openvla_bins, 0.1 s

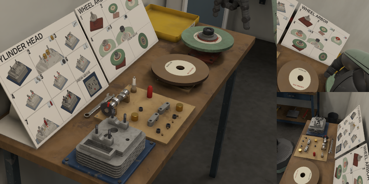R 307 -248 1540, -5 84 55, -69 -42 58, 75, tips 20 -10 148, 20 117 150, 8 53 90, -13 48 80. Camera 918, 5 -84 -55

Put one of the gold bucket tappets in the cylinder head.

116 138 127 128 125 126 137 128 131 128 128 125 128 128 128 128 128 128 128
